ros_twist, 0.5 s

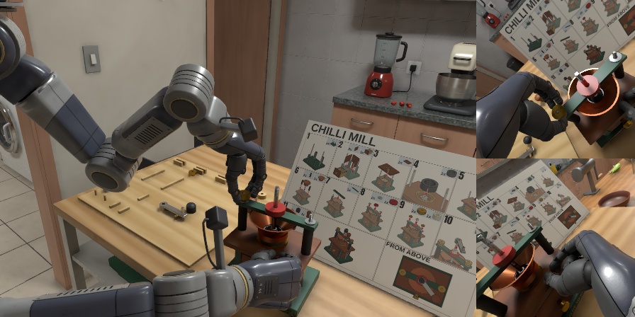R 512 -36 987, 44 80 -41, 88 -48 1, 0, tips 19 34 124, 17 55 124, 6 44 73, -10 40 64, -21 40 58. L 485 74 1062, 0 -1 -100, -91 -41 1, 22, tips 17 -27 124, 23 -64 125, 7 -65 125, -10 -43 56, -22 -41 51. Base. Camera 270 -473 1392, 31 86 -40, 94 -33 3

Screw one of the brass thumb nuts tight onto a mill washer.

right_twist: {linear: {x: 0.000, y: 0.000, z: 0.000}, angular: {x: 0.00, y: 0.00, z: 0.00}}
right_gripper: {position: 0.003}
right_thumb: {thumb_x: 0.000, thumb_y: 0.000, thumb_z: 0.000}
right_index: {index_x: 0.000, index_y: 0.000, index_z: 0.000}
right_middle: {middle_x: 0.000, middle_y: 0.000, middle_z: 0.000}
right_ring: {ring_x: 0.000, ring_y: 0.000, ring_z: 0.000}
right_little: {little_x: 0.000, little_y: 0.000, little_z: 0.000}
left_twist: {linear: {x: 0.001, y: -0.001, z: 0.000}, angular: {x: -0.01, y: 0.00, z: 0.46}}
left_gripper: {position: 0.021}
left_thumb: {thumb_x: -0.003, thumb_y: 0.002, thumb_z: 0.001}
left_index: {index_x: 0.000, index_y: 0.002, index_z: 0.000}
left_middle: {middle_x: 0.000, middle_y: 0.000, middle_z: 0.000}
left_ring: {ring_x: 0.001, ring_y: 0.005, ring_z: 0.020}
left_little: {little_x: 0.001, little_y: 0.003, little_z: 0.016}
cmd_vel: {linear: {x: 0.000, y: 0.000}, angular: {z: 0.000}}
